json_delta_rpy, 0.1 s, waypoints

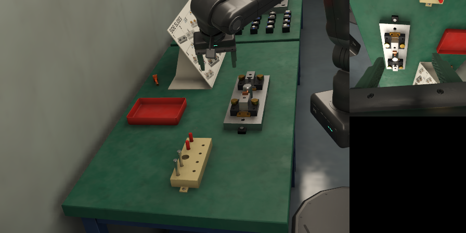R 532 85 303, -10 -42 -90, 97 -23 0, 80. Base. Camera 729 1231 830, -3 -86 -51, -98 13 -15

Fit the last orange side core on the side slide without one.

{"arm": {"position": {"x": 1.0, "y": 0.4, "z": 0.4}, "rotation": {"roll": -0.2, "pitch": 0.0, "yaw": 0.2}}, "base": {"forward": -4.5, "left": -10.7, "turn_left": -6.6}}
